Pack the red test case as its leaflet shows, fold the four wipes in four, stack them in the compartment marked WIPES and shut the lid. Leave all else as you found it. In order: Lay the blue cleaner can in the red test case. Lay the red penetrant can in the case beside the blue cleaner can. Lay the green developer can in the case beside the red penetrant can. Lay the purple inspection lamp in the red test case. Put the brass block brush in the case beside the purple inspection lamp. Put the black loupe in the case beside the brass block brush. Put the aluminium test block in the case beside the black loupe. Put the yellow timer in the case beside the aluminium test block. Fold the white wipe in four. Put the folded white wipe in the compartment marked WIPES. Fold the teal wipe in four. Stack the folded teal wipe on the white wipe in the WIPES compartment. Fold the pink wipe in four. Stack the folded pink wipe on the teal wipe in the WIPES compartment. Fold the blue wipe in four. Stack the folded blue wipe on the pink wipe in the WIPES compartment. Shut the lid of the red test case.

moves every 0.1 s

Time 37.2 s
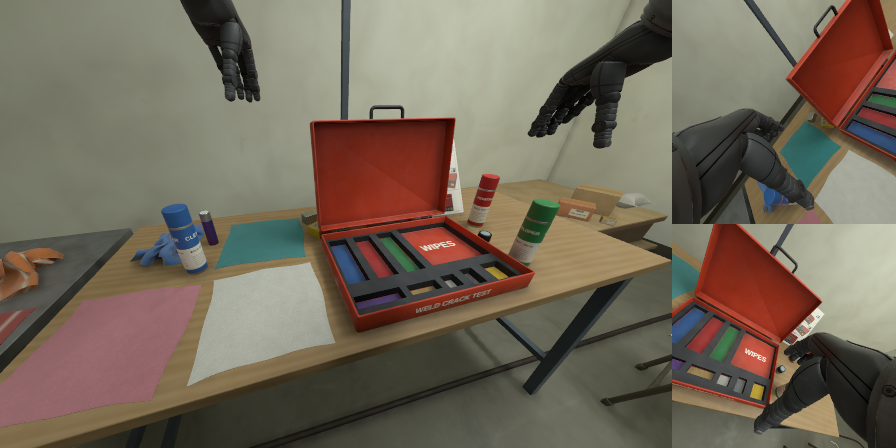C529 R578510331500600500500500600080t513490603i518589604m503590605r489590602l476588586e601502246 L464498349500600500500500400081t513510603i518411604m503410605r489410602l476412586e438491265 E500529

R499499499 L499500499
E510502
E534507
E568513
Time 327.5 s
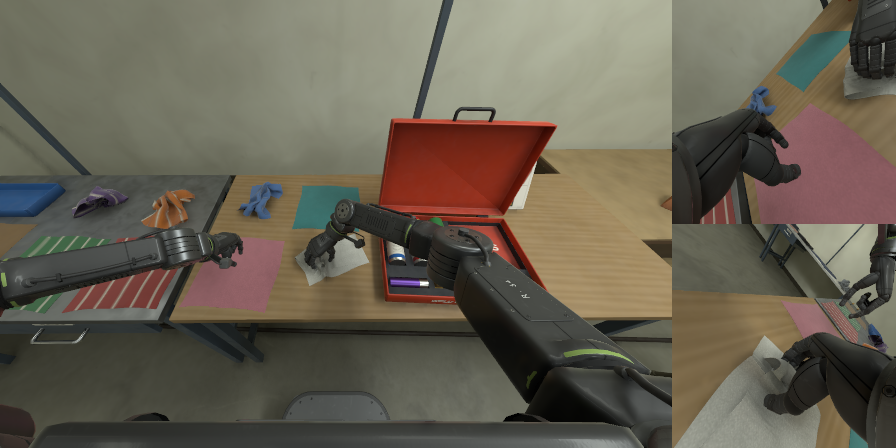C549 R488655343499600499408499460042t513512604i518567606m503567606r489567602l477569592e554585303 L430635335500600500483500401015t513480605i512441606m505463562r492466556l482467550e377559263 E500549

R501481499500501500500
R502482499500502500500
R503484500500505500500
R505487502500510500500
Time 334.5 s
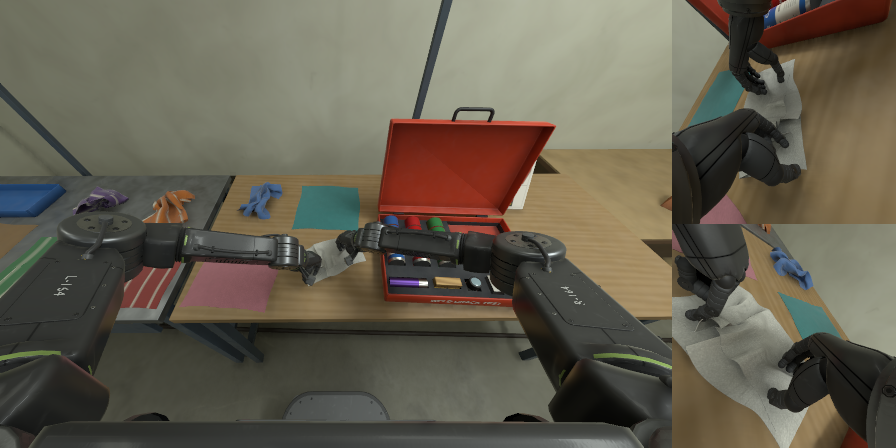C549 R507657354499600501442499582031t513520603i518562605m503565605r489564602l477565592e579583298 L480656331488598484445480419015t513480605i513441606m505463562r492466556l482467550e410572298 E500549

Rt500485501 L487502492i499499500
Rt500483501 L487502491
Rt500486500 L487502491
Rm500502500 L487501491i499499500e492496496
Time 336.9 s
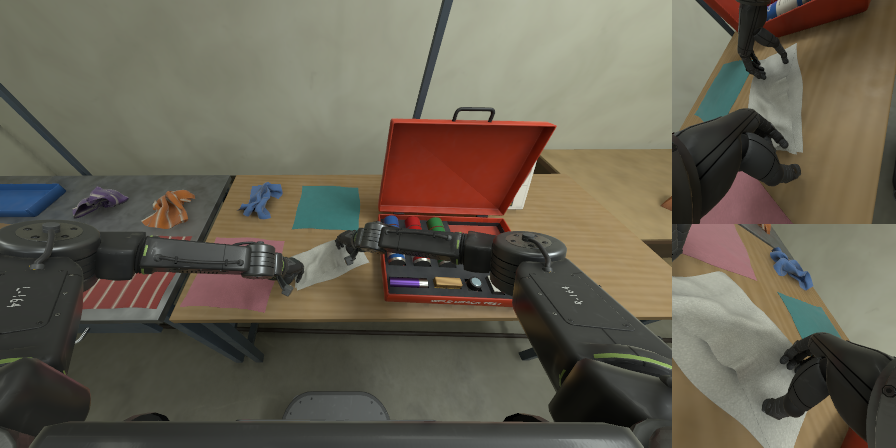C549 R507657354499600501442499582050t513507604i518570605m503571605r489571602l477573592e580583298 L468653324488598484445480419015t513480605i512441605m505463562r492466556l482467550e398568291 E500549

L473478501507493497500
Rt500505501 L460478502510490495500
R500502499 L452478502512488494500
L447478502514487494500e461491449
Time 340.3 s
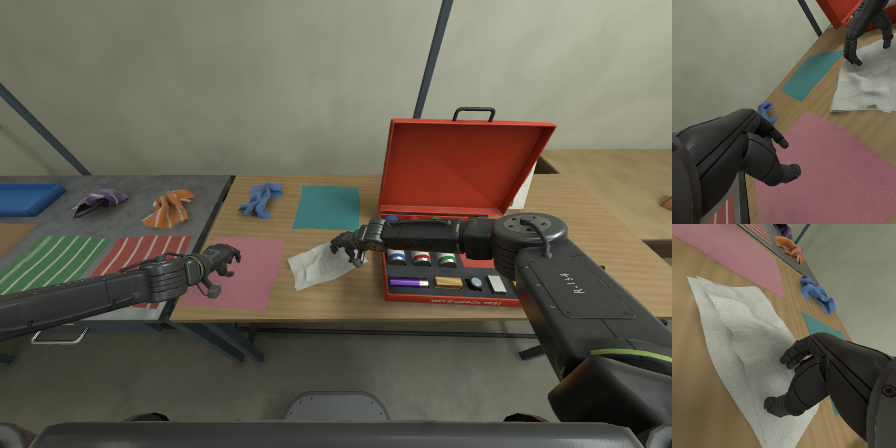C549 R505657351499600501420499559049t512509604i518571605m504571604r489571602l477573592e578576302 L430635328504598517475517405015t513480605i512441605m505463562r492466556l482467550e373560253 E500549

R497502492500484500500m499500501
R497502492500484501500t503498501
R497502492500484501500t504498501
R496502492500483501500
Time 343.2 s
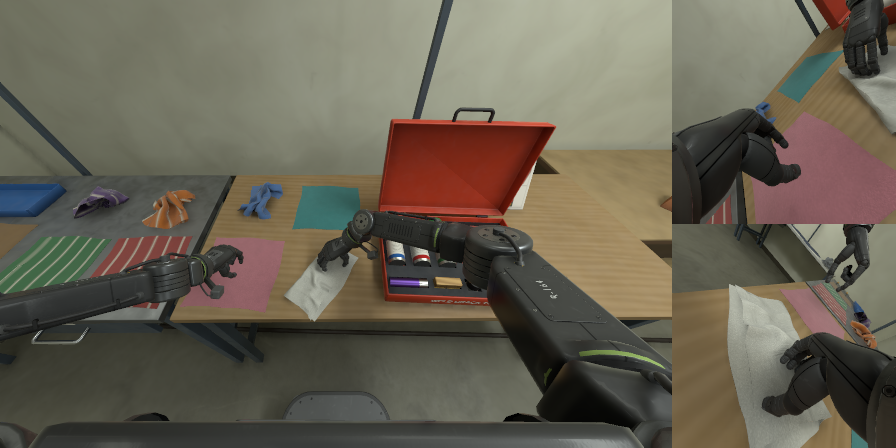C549 R498657342500600500402500480049t513509605i518571605m504571605r489571602l477573592e569583302 L433636327503599515474516405015t513480605i512441605m505463562r492466556l482467550e374561255 E500549

L538508492491506503500
Rm499500500 L545509491490507504500
L550510490489508505500e520506545
Rt498502500 L551511489488509505500
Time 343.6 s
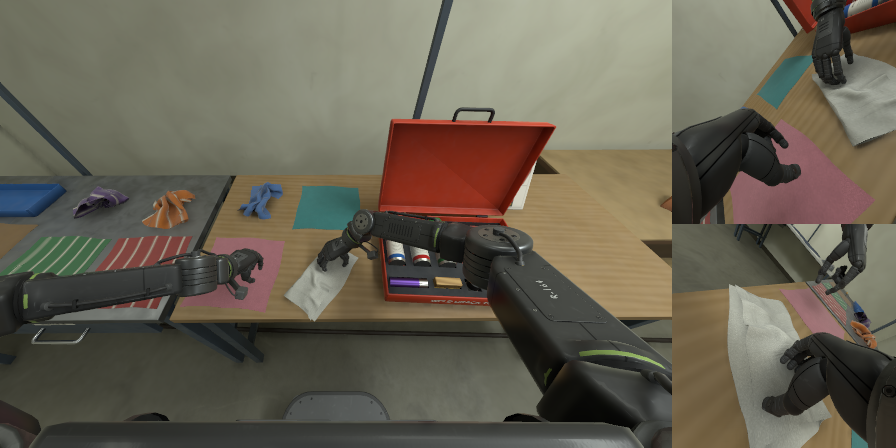C549 R498657342500600500402500480049t513509605i518571605m503571605r489571602l477573592e569583302 L447639324500600504466504406015t513480605i512441605m505463562r492466556l482467550e378563265 E500549

L552511489488509505500
L552511489488509505500
Rt498501500 L552511490488508504500
Rt497501500m501500501 L550511490489508504500
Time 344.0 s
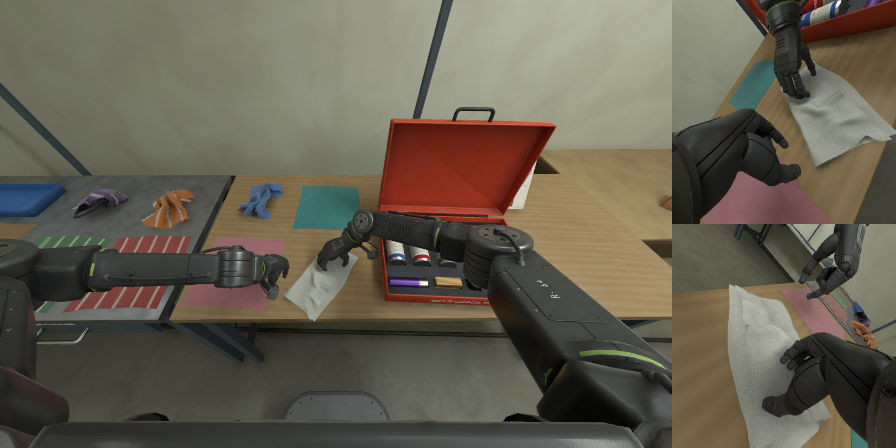C549 R498657342500600500402499480049t513509605i518571605m503571605r489571602l477573592e569583302 L463643320494599490457489410015t513480605i512441605m505463562r492466556l482467550e388566281 E500549

L547512491490507504500e539507539
L539513492492506503500e535507531
L529514495
L521515497497502501500
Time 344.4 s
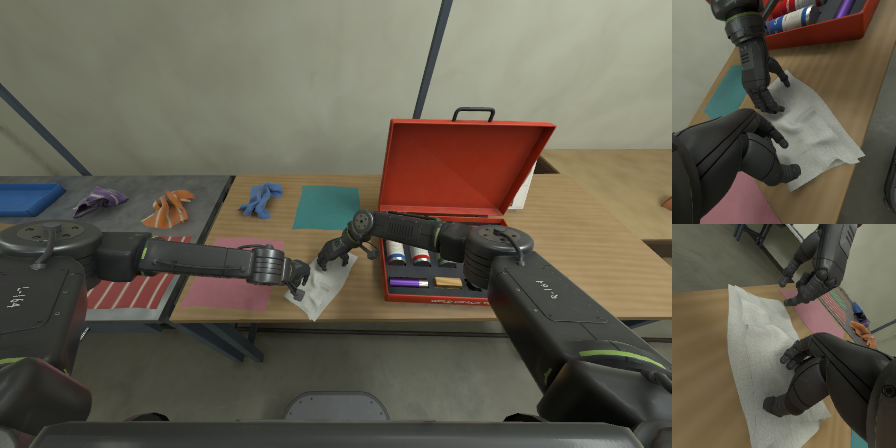C549 R498657342499600500402499480049t512509605i518571605m504571606r489571602l477573592e569583302 L475647318490598482452480415015t513480605i512441605m505463562r492466556l482467550e399569292 E500549

Rt498500500 L515516498
Rt499500500 L512515499
L509514499
Rt499500500 L506512500
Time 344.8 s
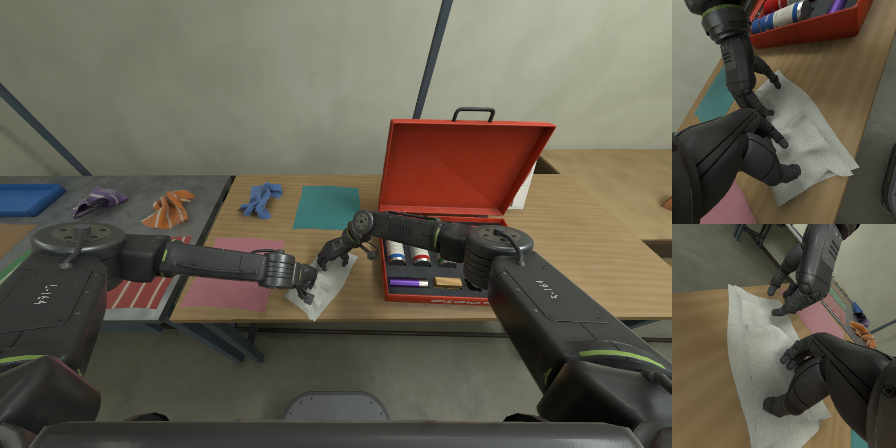C549 R498657342499600500402499480049t512509605i518571605m504571606r489571602l477573592e569583302 L479652318490598482452479415015t513480605i512441605m505463562r492466556l482467550e404572294 E500549

Rt499499500m500500499 L503510499
L501508500
L500507499
L500507499
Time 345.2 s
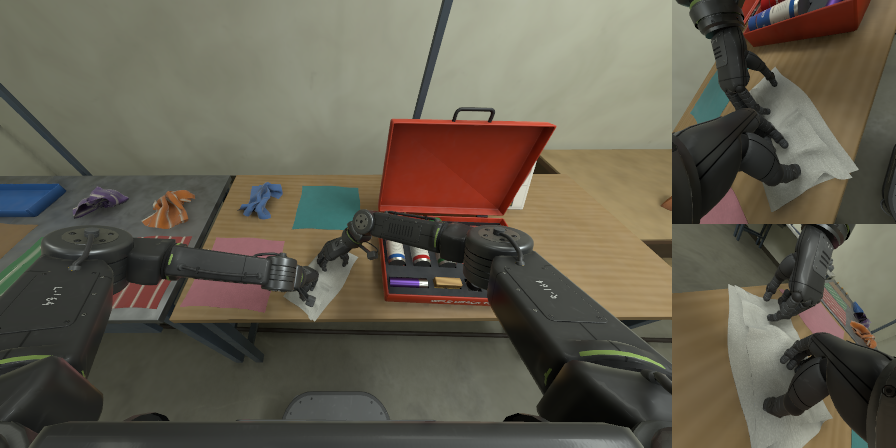C549 R498657342499600500402499480049t512509605i518571605m504570605r489571602l477573592e569583302 L479655318490598482452479415015t513480605i512441605m505463562r492466556l482467550e405575294 E500549

L501505499
Rt500499500 L501504500
hold
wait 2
R501502498500499501500t500498500 L501501498
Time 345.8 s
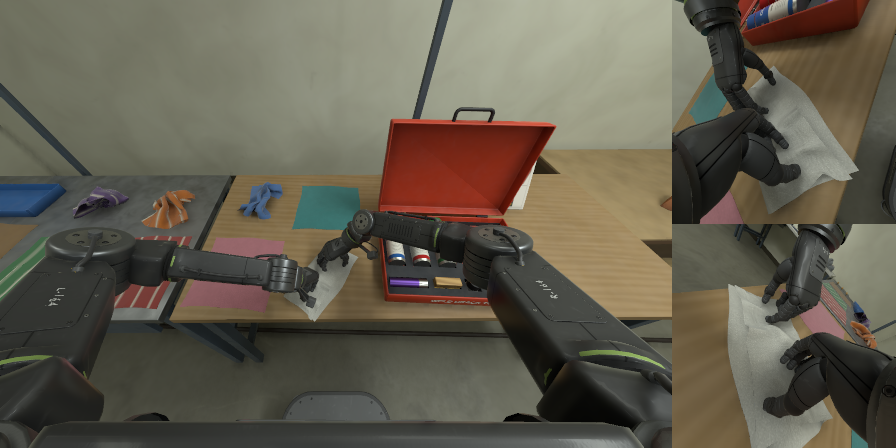C549 R498657342499600500402499480049t512509604i518571605m504570605r489571602l477573592e569583302 L480656318490598482452479415015t513480605i513442605m505463562r492466556l482467550e405576294 E500549

L502501496500499500500
R501502497500497501500 L505500493500498500500i500498501
R501502496500496501500 L507500490500497500500
R501502494500495500500t501499500 L510501487500496500500
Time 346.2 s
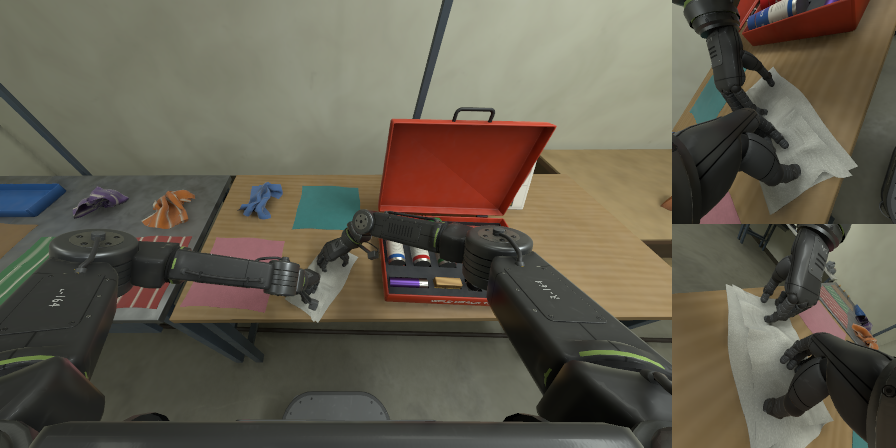C549 R498657341499600500403499477050t511508604i518571605m504570605r489571602l477573592e569583302 L481656316491598482454480414015t513480605i512441606m505463562r492466556l482467550e406577294 E500549

R501502493500494500500 L512501486500496500500e509507503
R501502493500493500500t502499500 L514501485500495500500e511507504
R501502492499492501500t503500500 L515501484499495500500i500499500
R500501492499492501500m500500501 L516501484499495500500
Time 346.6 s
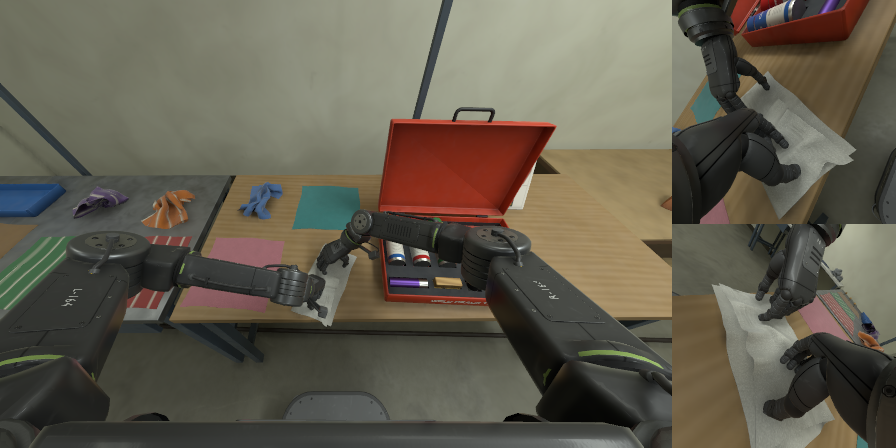C549 R498658339499600500405499470052t510506604i518571605m503570605r489571602l477573592e568584302 L485656312492598482458480412015t513480605i512441606m505463562r492466556l482467550e409579295 E500549

R500501492500492501500t504501501i500500501 L516501485499495500500
R500501492500493500500t504502501m500501501 L516501486500495500500
R501502492500493500500 L516501488500495500500
R501502493499493500500t504503500 L515501489500495500500
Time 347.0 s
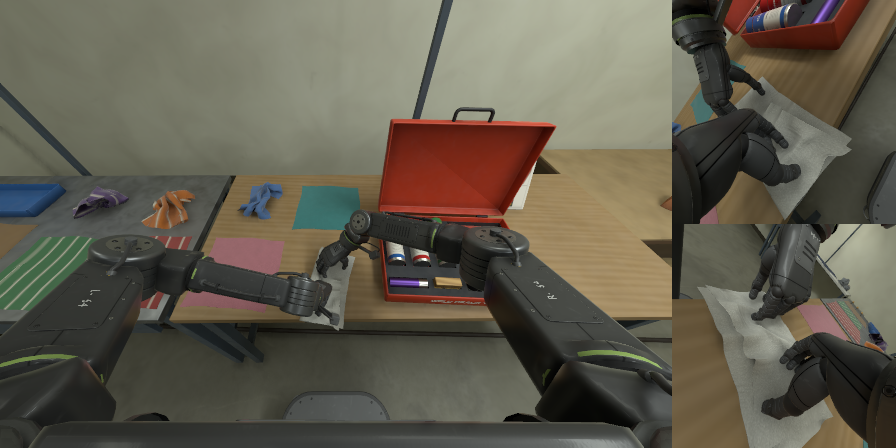C549 R498657337499600500408499461052t512506605i518571606m503570605r489571602l477573592e568584302 L491656308493598481464480409015t513480605i512441606m505463562r492466556l482467550e413582296 E500549

R501502494500494500500t503503500 L513501491500496500500i501499500
R501502495500496500500t503503500i500499499 L510501493500497501500
R500502496500497500500t502503500 L507501494
R501502497t502503500 L504501496499499500500
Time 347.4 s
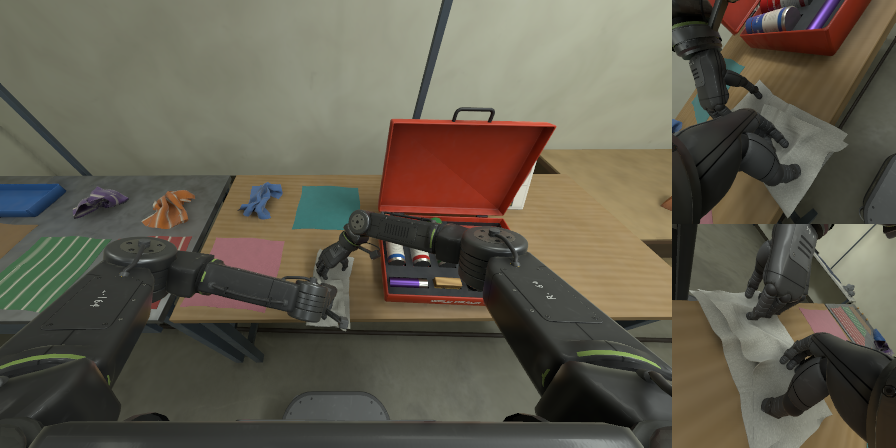C549 R498657336499600500410499457050t514507604i518570605m503570605r489571602l477573592e567584302 L494656306493598481467480408016t513480605i513441605m505463562r492466556l482467550e416585296 E500549

hold
Rt501503500i500501500
hold
Li499500500
hold
Rt500503501 L500501498
L500501496
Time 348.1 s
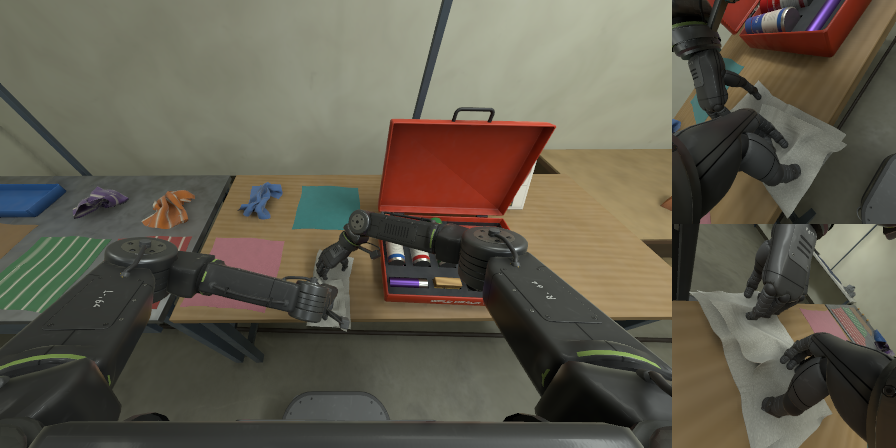C549 R498657336499600500410499457050t513508605i518571605m503571605r489571602l477573592e567584302 L494656306494598480467479408015t513480605i512441605m505463562r492466556l482467550e416585296 E500549

L499501494
L499501492
Rm499501500 L499501491i500501500
L500501491
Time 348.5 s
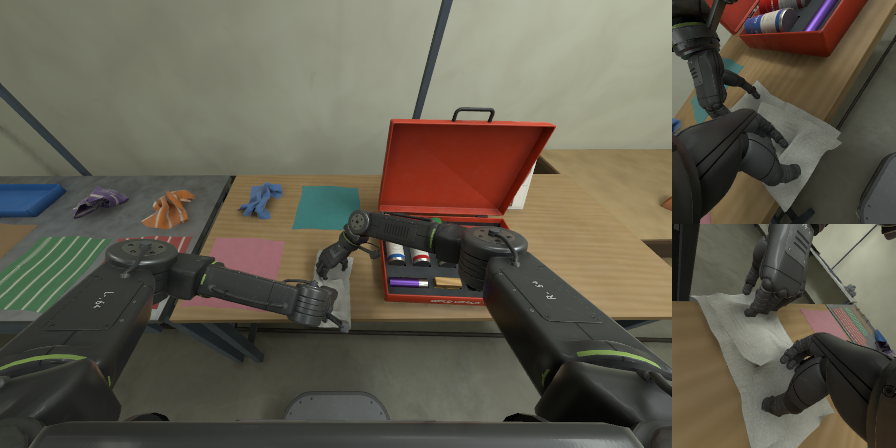C549 R498657336499600500410500457050t513508605i518571605m503571606r489571602l477573592e567584302 L494656304494598481467480408016t513480605i512440605m505463562r492466556l482467550e416585296 E500549

Rt500502499 L500501493i501502500
hold
Rm500499499
hold
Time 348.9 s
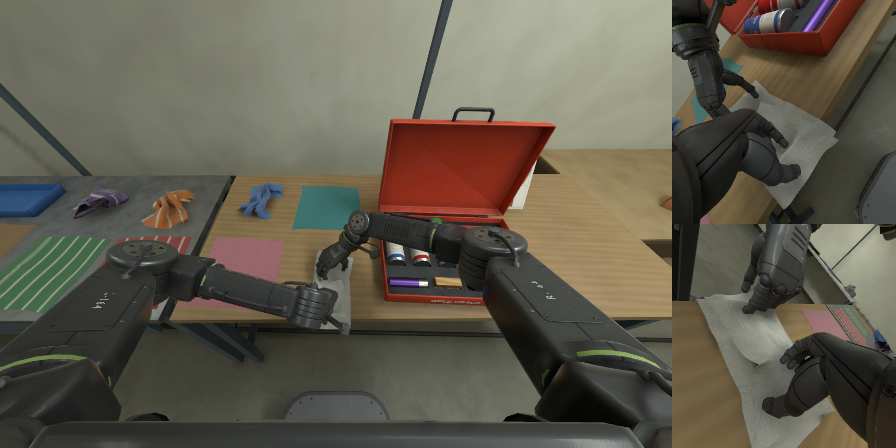C549 R498657336499600500410499457050t513508604i518571605m503571605r489571602l477573592e567584302 L494656303494598481467480408015t513480605i513441605m505463562r492466556l482467550e416586296 E500549

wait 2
Rt499502500 Li500501500
Rm500500501
R500500499t499502501 L499499498
R500496499 L499496498
R500491499 L499491499e500493504
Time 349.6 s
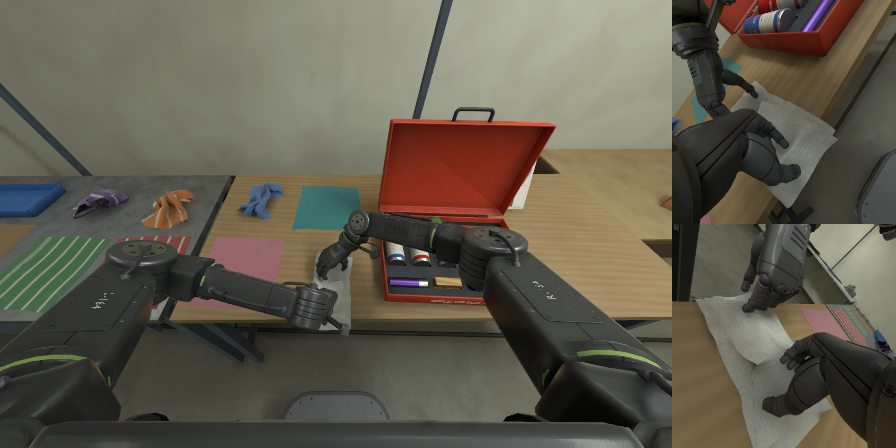C549 R498657336499600500410499457049t512509605i518571605m503571605r489571602l477573592e567584302 L494656302494598480467479408015t513480605i513442605m505463562r492466556l482467550e416586295 E500549

R500486499500501501500 L498486500501500500500e499487506
R501483498500503501500t500499500 L492483502502499500500i500499500e494480507
R502483498500507502500 L483482506505498499500e486477503
R503486497500511503500 L472484511507497498500e474478495
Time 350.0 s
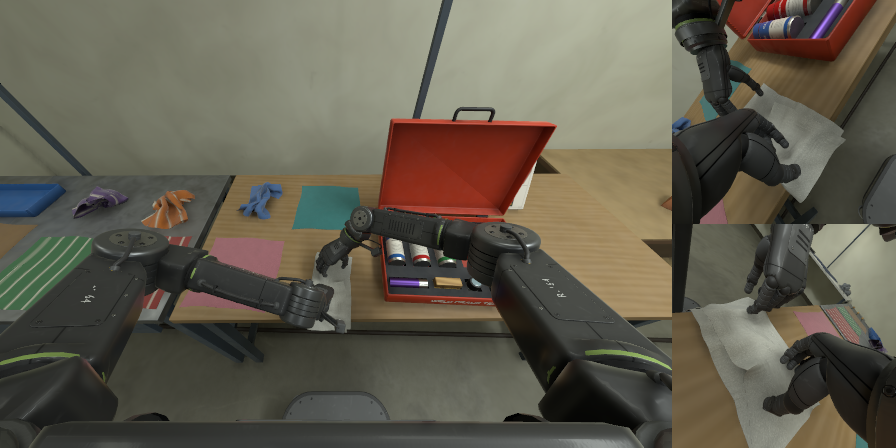C549 R498652335498600500408498461049t512509605i518571605m503571605r489571602l477573592e570582302 L490650303495598483468482407015t513480605i513441605m505463562r492466556l482467550e414580297 E500549

R505488498500515505500 L461486516510497498500e463481486
R505489497500518506500 L455487519512496497500
R505490497500520506500e527494492 L452488520513496497500
R506490497500521506500 L450489521513496497500
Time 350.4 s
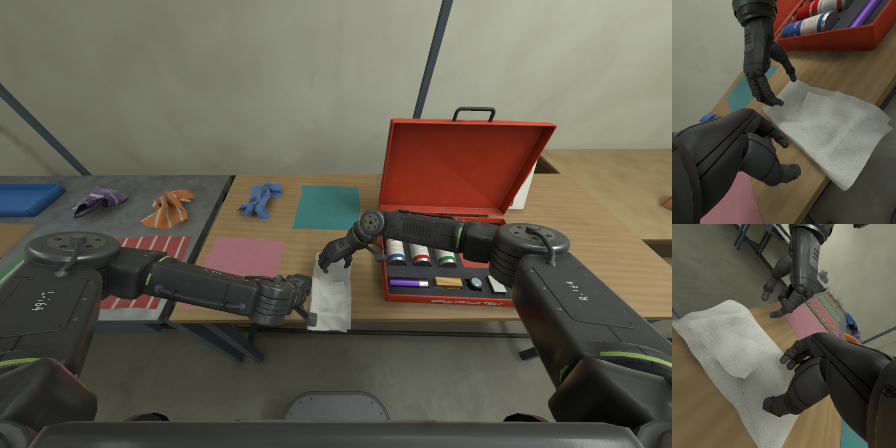C549 R500648335492600501402493480049t512509605i518571605m503571605r489571602l477573592e579580300 L476646310499600496472496404015t513480605i513441605m505463562r492466556l482467550e401575291 E500549

R506491497500521506500 L450489521513496497500
R506492497500521506500 L449489521513496497500
R506491497500520506500 L449489521514496497500
R506491497500520506500 L448489521514496497500
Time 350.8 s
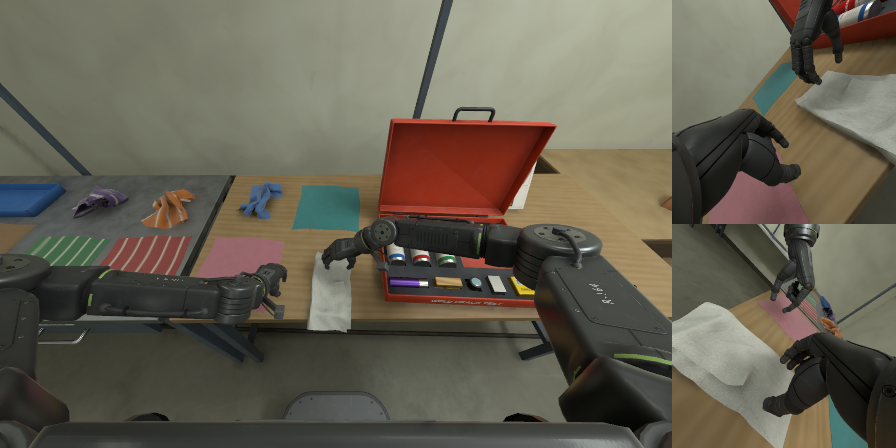C549 R502646335486599504401486504049t512509605i518571605m503571605r489571602l477573592e587577297 L460643318502599511476511404015t513480605i513441605m505463562r492466556l482467550e387570278 E500549

R506491497500520506500e516482497 L449489520514495497500
R506492497500520505500e512479500 L450490520513495497500
R506491497500520505500e511482499 L451490520513496497500
R505491496500520506500e514497492 L455491519512496497500
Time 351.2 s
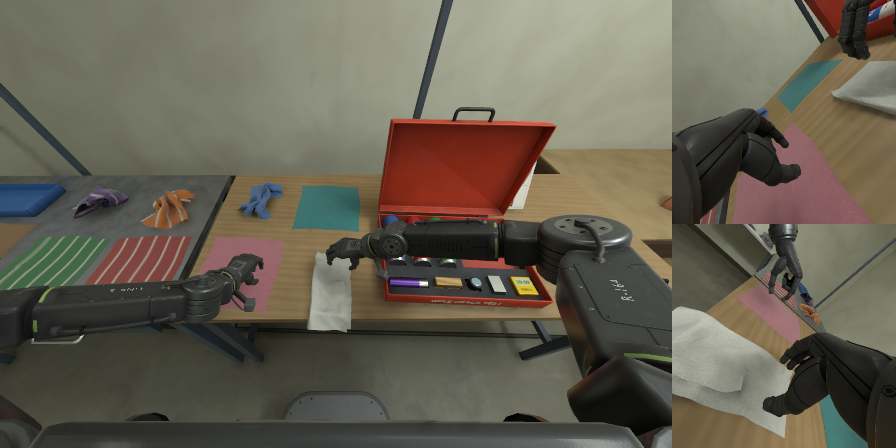C549 R503643334482598508405481526049t512509605i518571605m503571605r489571602l477573592e592571296 L444639326505597526482526405015t513480605i513441605m505463562r492466556l482467550e378567265 E500549

R504490495500520507500e518516482 L462492515510497498500
R504491495500518506500 L474494510508498499500
R504493497500516505500 L486496505
R504495499501512503500
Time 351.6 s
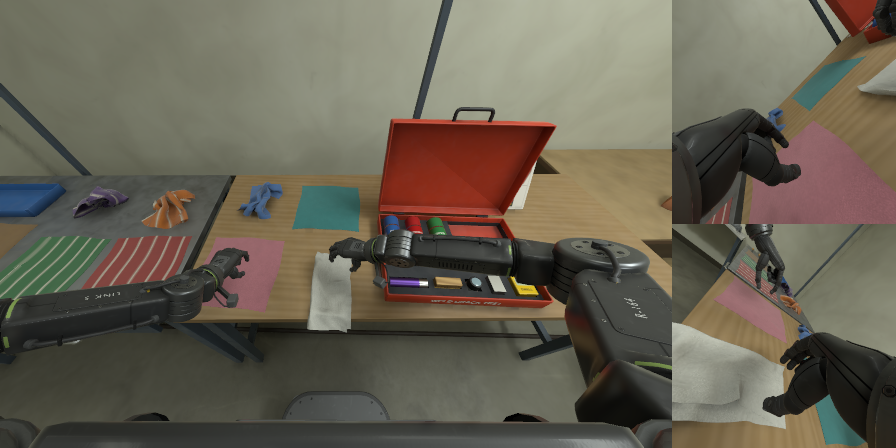C549 R504640333478597511414475544049t512509605i518571605m503571605r489571602l477573592e598577290 L435637330506594533484534407015t513480605i513441605m505463562r492466556l482467550e375565258 E500549

hold
hold
R501499499500501501500
hold
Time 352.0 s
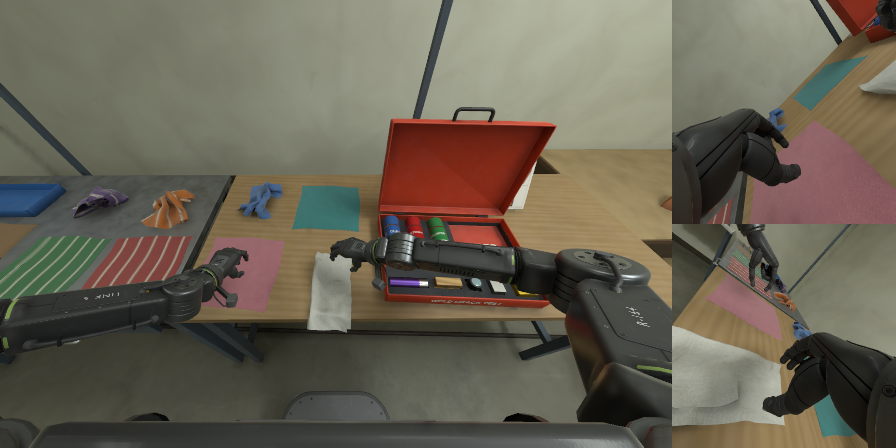C549 R505640334477597513416474548049t512509605i518571605m503571605r489571602l477573592e599581287 L435638330506594534484534407015t513480605i513441605m505463562r492466556l482467550e375565258 E500549

hold
R501500499500500500500 B499500500
B491501501
B476503502
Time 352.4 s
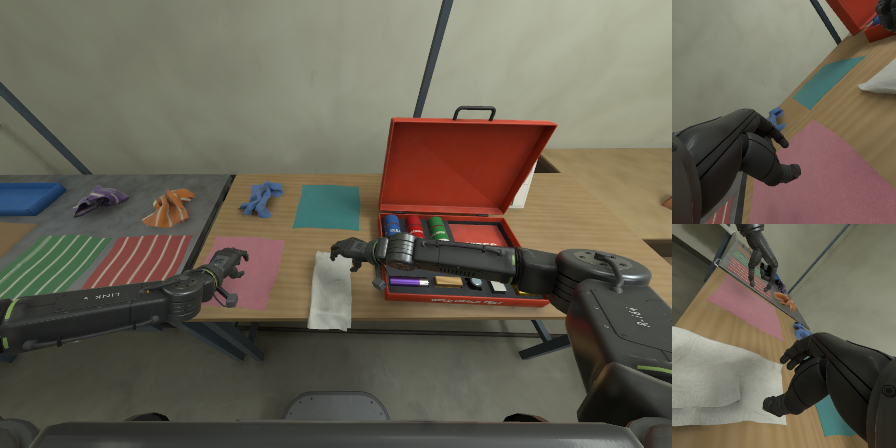C549 R505641333477597512416474548049t512509605i518571605m503571605r489571602l477573592e599581287 L435638329506594533484534407015t513480605i513441605m505463562r492466556l482467550e375564257 E500549

B461505503
R499496493 B451506503
B447506504
B451506504
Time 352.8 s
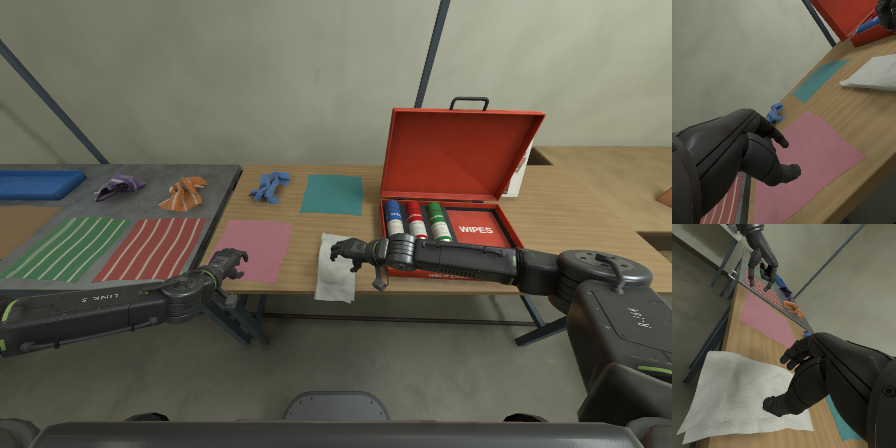C549 R505640333477597513416474548049t512509605i518571605m503571605r489571602l477573592e599581288 L435637329506594534484535408015t513480605i513441605m505463562r492466556l482467550e375565258 E500549

B462505503
B478503501
hold
hold
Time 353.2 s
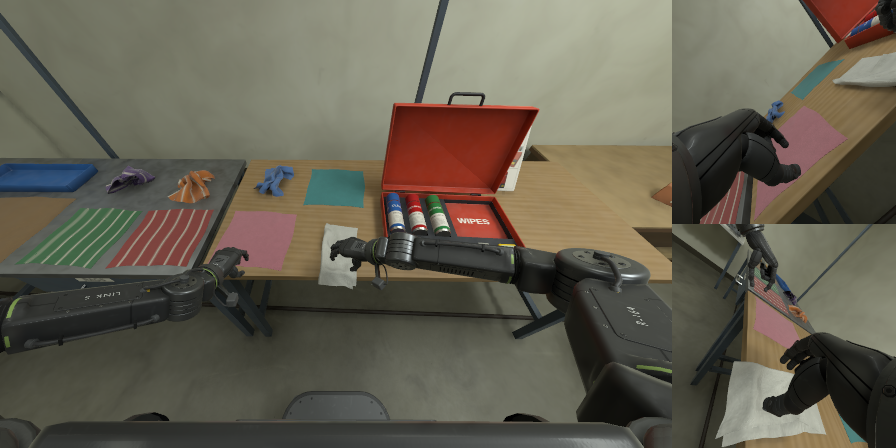C549 R505640334477597513416474548049t512509605i518571605m503571605r489571602l477573592e599581289 L435637331506594534484535407015t513480605i513441605m505463562r492466556l482467550e375565259 E500549

hold
hold
hold
hold
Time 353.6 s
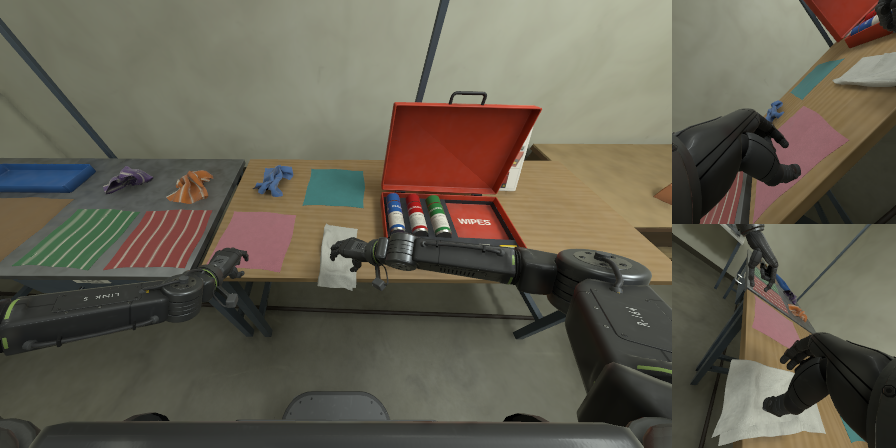C549 R505640333477597513416474548049t512509605i518571605m503571605r489571602l477573592e599581288 L435637330506594534484534407015t513480605i513441605m505463562r492466556l482467550e375565258 E500549

L500499499
hold
hold
hold
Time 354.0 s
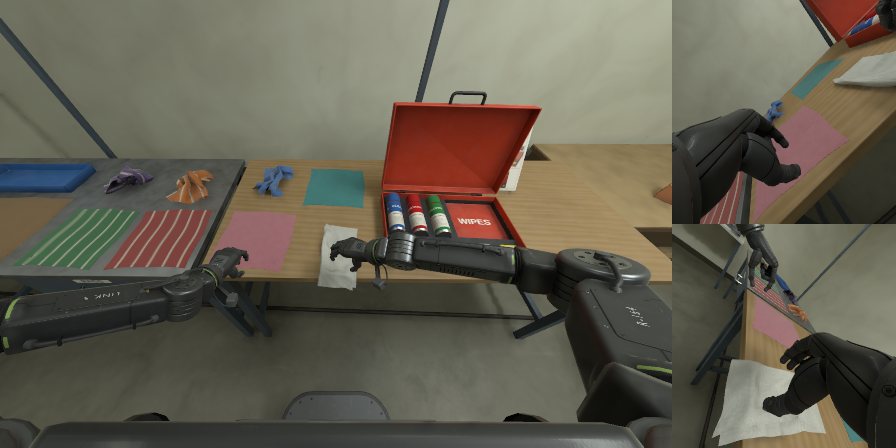C549 R505640334477597513416474548049t512509605i518571605m503571605r489571602l477573592e599581287 L435637330506594534484534407015t513480605i513441605m505463562r492466556l482467550e375565257 E500549

hold
hold
Re499490506
Re497480512
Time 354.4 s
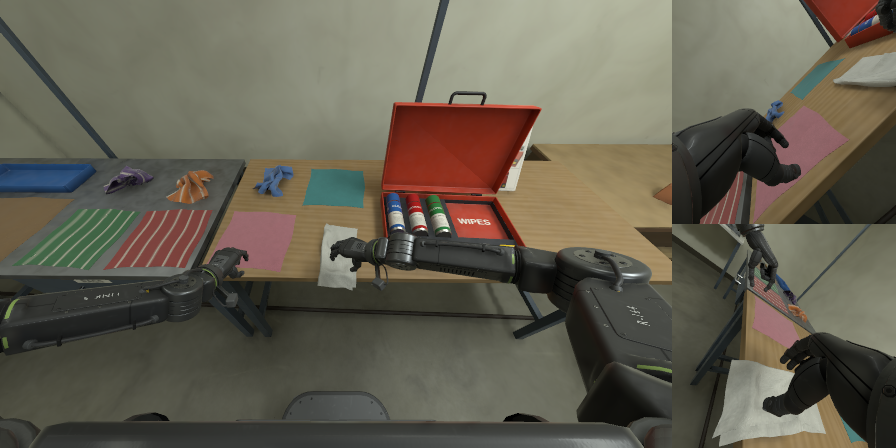C549 R505640334477597513416474548049t512509605i518571605m503571605r489571602l477573592e599580288 L435637330506594534484534407015t513480605i513441605m505463562r492466556l482467550e375565258 E500549

Re495473516
Re493471517
Rt500501500i500497501m500498500r500498500l500497500e493476514
R500501495501502501500m500499500r500497500e499494503
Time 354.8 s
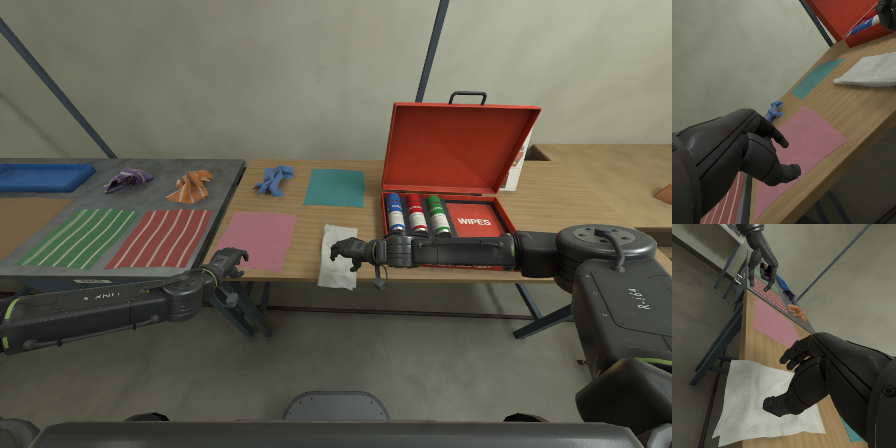C549 R505640334477596513416474548048t512509605i518569605m503570606r489570602l477571592e597572293 L435637330506594534484534407015t513480605i513441605m505463562r492466556l482467550e375565258 E500549

R500504492504505503500t501507499i500495500m500498499e505518489
R500507487506510506500t500499500i500500499m500499500e511541473
R500508485509513508500t501506499i500496499m500496499
R501510483510516510500t500499500i500501500m500499500
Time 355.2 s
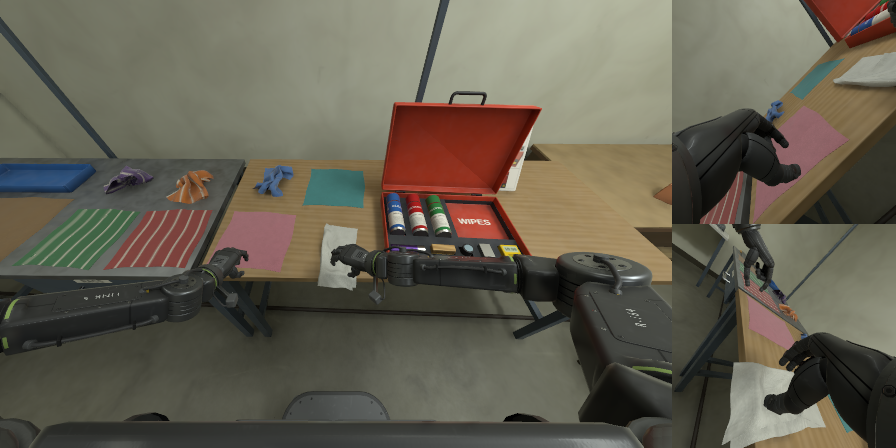C549 R504642330473594522423465554040t513513604i518566605m503567605r489568602l477570592e600581286 L435637330506594534484534407015t513480605i513441605m505463562r492466556l482467550e375565258 E500549

R502511482511517510500t500499500
R502511482512518510500
R502511482512518510500
R501511482512518510500
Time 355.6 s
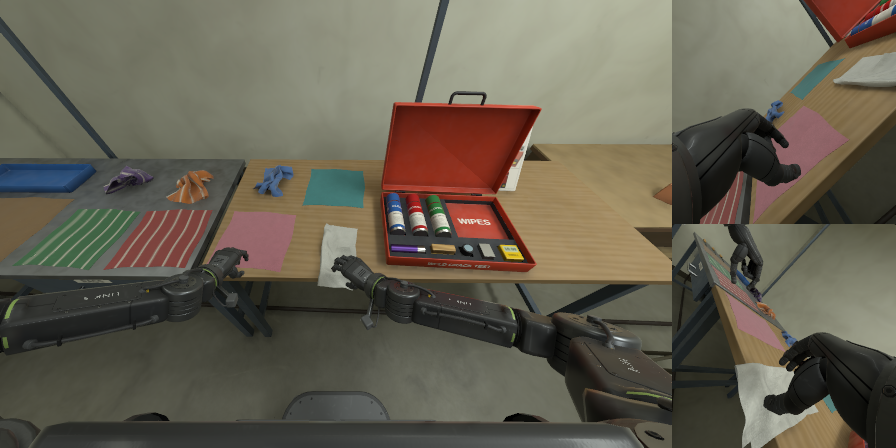C549 R504646325469587539440450562044t513511605i518567605m503568605r489568602l477570592e600600269 L435637330506594534484534407015t513480605i513441605m505463562r492466556l482467550e375565258 E500549

R501512482512518510500
R500512481512518510500e479540442
R500513481512518510500e475535443
R499513483512517509500e472531447
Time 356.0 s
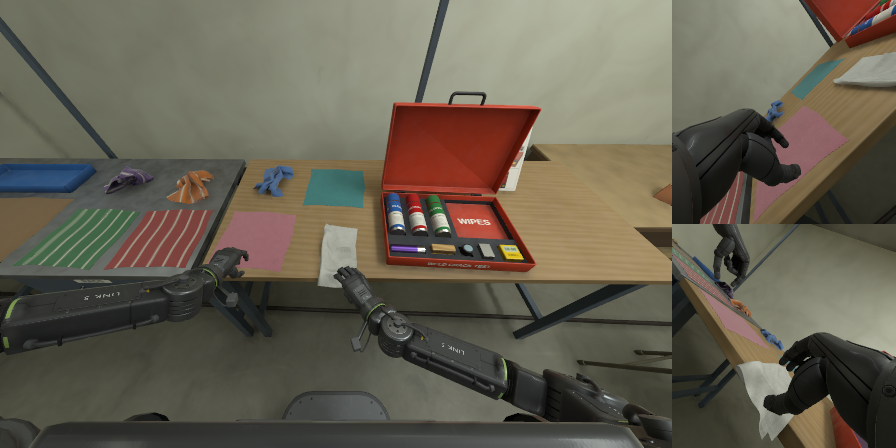C549 R504649320469577556459436565044t513511605i518567605m503568605r489568602l477570592e595614251 L435638330506594534484534407015t513480605i513441605m505463562r492466556l482467550e375565258 E500549

R499513485512517509500e469527453
R498513490514517507500
R497513494515517506500
R496513498516516505500
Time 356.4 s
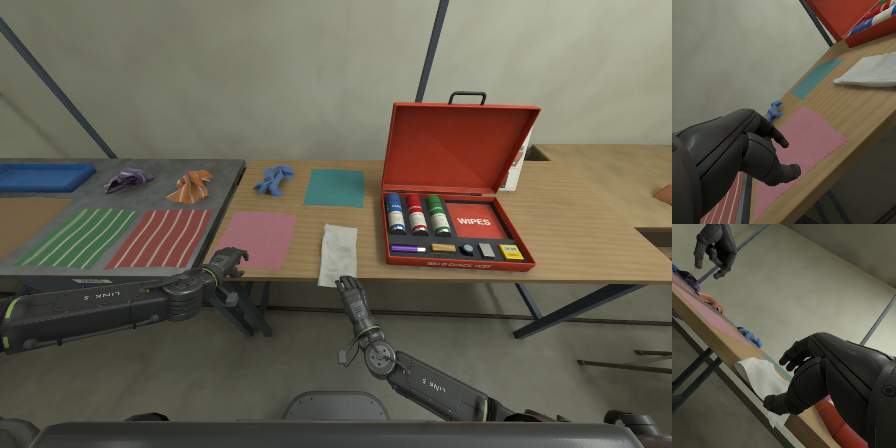C549 R503653318474567570475425562044t513511605i518567605m503568605r489568602l477570592e585622237 L435637330506594534484534407015t513480605i513441605m505463562r492466556l482467550e375565258 E500549

R496513500516515505500
R496513502516515504500
R495513503516514504500
R495511504514513503500
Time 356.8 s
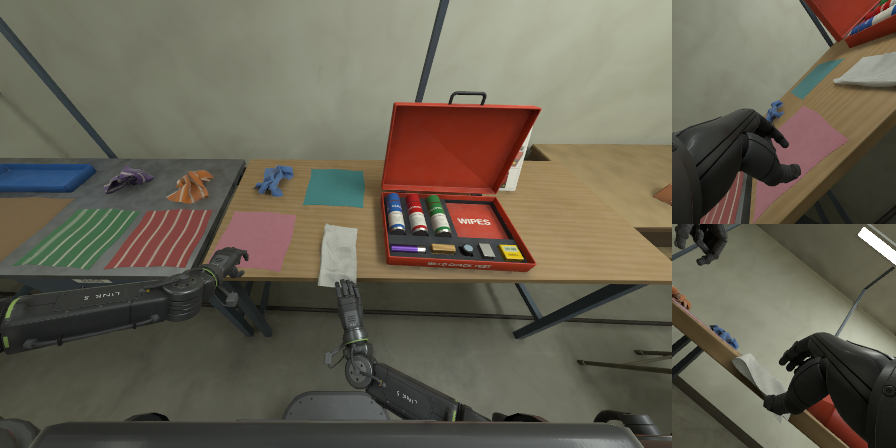C549 R502657319485550586490413549044t513511605i518567605m503568605r489568602l477570592e574626237 L435637330506594534484534407015t513480605i513441605m505463562r492466556l482467550e375565258 E500549

R496508506511510503500
R497505509507506502500
R499503511
R499502513
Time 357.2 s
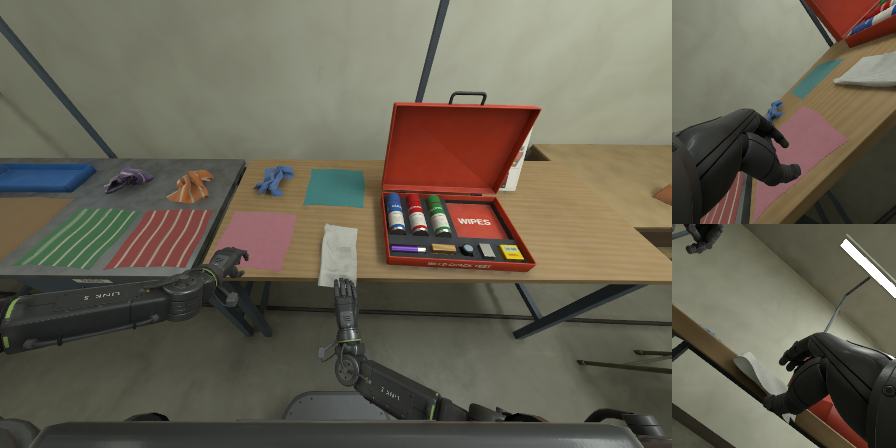C549 R501659322490542590495409542044t513511605i518567605m503568605r489568602l477570592e566628240 L435637330506594534484534407015t513480605i513441605m505463562r492466556l482467550e375565258 E500549

R500502513500501500500
R499501514
R499501514
R500501512
